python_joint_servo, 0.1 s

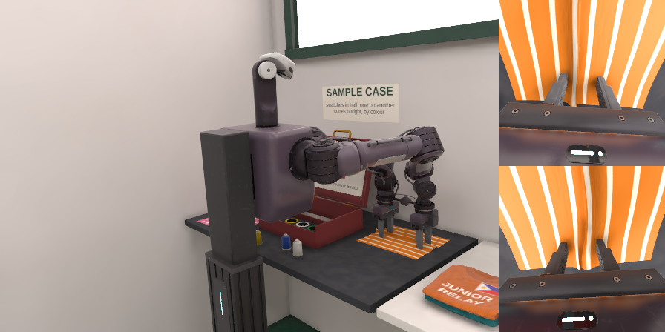R joints 96 27 -124 72 -61 14 45, 572 -213 13, 0 0 -100, 100 3 0, 44. L joints 90 -15 -126 43 -64 25 66, 566 -53 13, 0 0 -100, -100 -4 0, 44. Torso joints 708. Base. Camera -730 -1028 653, 55 81 -21, 81 -58 -8
right.servo_j([1.670, 0.467, -2.166, 1.249, -1.066, 0.248, 0.792])
right.gripper.move(0.044)
left.servo_j([1.568, -0.262, -2.195, 0.745, -1.113, 0.439, 1.149])
left.gripper.move(0.044)
torso.move(0.708)
base.move(0.000, 0.000, 0.000)

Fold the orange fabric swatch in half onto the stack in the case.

right.servo_j([1.664, 0.465, -2.168, 1.244, -1.062, 0.249, 0.790])
right.gripper.move(0.043)
left.servo_j([1.562, -0.266, -2.200, 0.736, -1.111, 0.442, 1.146])
